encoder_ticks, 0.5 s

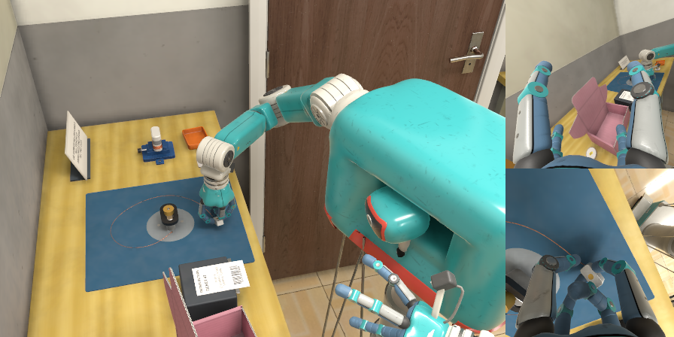R joints -21 57 6 131 -125 99 126, 227 -453 29, 0 -4 -100, 21 98 -4, 0, tips 0 -27 123, 13 0 121, 0 -17 79, -13 0 121. L joints 25 40 -2 140 -99 54 -68, 370 117 382, 38 -92 -7, -83 -38 42, 126, tips 0 73 123, 73 0 123, 0 -73 123, -73 0 123. Torso joints 516. Base. Camera 752 407 996, -46 -63 -62, -80 59 0
1814,2694,2116,3539,622,3172,3487,0,0,-27,123,13,0,121,0,-17,79,-13,0,121,2334,2507,2023,3645,926,2662,1271,126,0,73,123,73,0,123,0,-73,123,-73,0,123,516,0,0,2048

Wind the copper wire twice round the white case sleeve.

2206,2726,1777,3383,614,3215,3641,0,0,-26,123,-3,0,111,0,-17,79,4,0,111,2335,2507,2023,3645,927,2663,1272,126,0,73,123,73,0,123,0,-73,123,-73,0,123,515,0,0,2048
